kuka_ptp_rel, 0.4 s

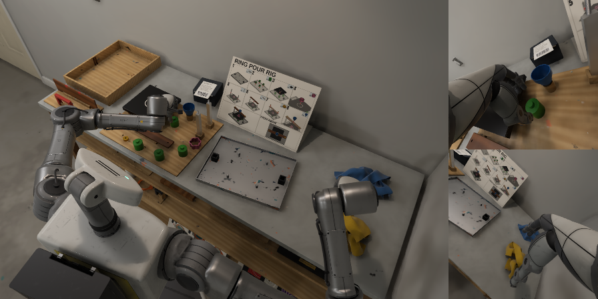R joints -12 78 56 127 90 -99 25, 397 -555 1124, 0 0 -100, 100 0 0, 104, tips 9 -10 133, 26 112 135, 7 113 135, -11 43 72. L joints 69 51 -70 108 34 -85 91, 733 189 942, 17 5 -98, -94 -29 -17, 57, tips 13 -14 134, 25 -88 136, 6 -88 136, -11 -43 71. Torso joints 652. Base. Camera -206 -425 2002, 60 23 -77, 35 -93 0

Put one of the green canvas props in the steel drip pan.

R: PTP_REL {A1 0.00, A2 0.05, A3 -0.03, A4 0.02, A5 0.01, A6 0.02, A7 0.05}
L: PTP_REL {A1 -0.43, A2 0.00, A3 -0.08, A4 -0.13, A5 -0.41, A6 0.33, A7 0.03}
L: GRIP(57.0)
